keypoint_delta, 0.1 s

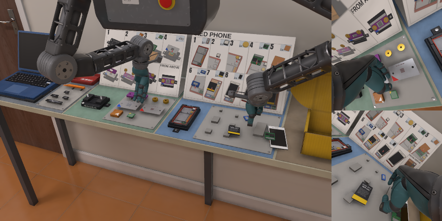R 256 697 993, -4 100 0, 29 1 96, 20, tips 17 22 107, 17 71 108, 6 44 74, -10 40 66. L -157 689 1183, -25 77 -59, -6 -62 -78, 15, tips 15 -32 124, 21 -62 126, 4 -62 125, -12 -63 122. Camera 743, -4 54 84, 100 7 0

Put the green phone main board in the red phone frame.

R544507472498500494498500503t500500500i500500500m500500500r500500500 L500500500499500500499500500t500501500i500500499m500500500r500500500
